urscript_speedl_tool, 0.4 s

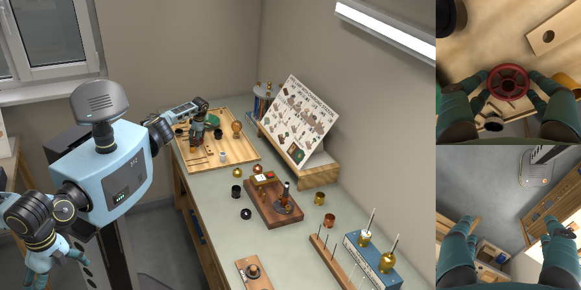R -365 751 495, 0 100 0, 51 0 86, 112, tips 19 -66 131, 19 66 131, -19 66 131, -19 -66 131. L -109 1149 1604, -10 99 4, -29 1 -96, 64, tips 19 40 131, 19 -40 131, -19 -40 131, -19 40 131. Base. Camera 1175, 0 59 80, 100 0 0

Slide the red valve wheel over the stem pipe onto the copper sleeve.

speedl(in_tool([0.000, 0.000, 0.000, 0.00, 0.00, 0.00]), a=5) # right
rq_move(0) # right
set_thumb([0.000, 0.000, 0.000]) # right
set_index([0.000, 0.000, 0.000]) # right
set_middle([0.000, 0.000, 0.000]) # right
set_ring([0.000, 0.000, 0.000]) # right
speedl(in_tool([-0.003, -0.001, -0.022, -0.02, 0.05, 0.00]), a=5) # left
rq_move(149) # left
set_thumb([0.000, -0.019, -0.001]) # left
set_index([0.000, 0.028, -0.005]) # left
set_middle([0.000, 0.028, -0.005]) # left
set_ring([0.000, -0.030, -0.006]) # left
set_base([0.000, 0.000, 0.000])
